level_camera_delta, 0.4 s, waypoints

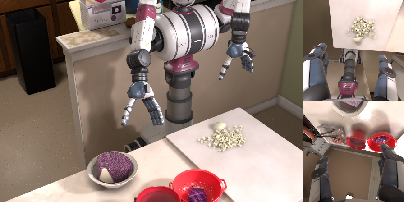R -48 909 1275, 4 78 -62, 82 33 46, 126, tips 0 -75 145, 23 74 147, 0 74 147, -23 74 147. L 350 886 1602, 0 100 0, -85 0 -53, 126, tips 0 76 145, 23 -74 147, 0 -74 147, -23 -74 147. Camera 1210, -1 54 84, 100 1 0

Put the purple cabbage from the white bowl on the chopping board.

R491501447472531499500t500500500i500500500m500500500r500500500 L500500500
